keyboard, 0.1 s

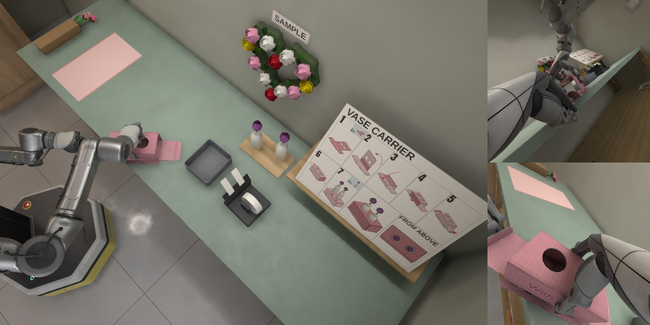R -405 1085 551, 0 100 6, 3 -6 100, 89, tips 10 -2 134, 25 103 136, 7 102 135, -11 46 60. L -575 1137 549, 73 68 -2, -68 73 2, 0, tips 17 -43 135, 25 -57 136, 6 -50 133, -11 -55 131. Base. Camera 1930, 0 91 40, 100 0 0

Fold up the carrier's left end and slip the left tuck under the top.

R> x15 middle 1 1 0 L> d2 r6 thumb 0 -1 -1 index -1 0 -1 middle 0 1 -1
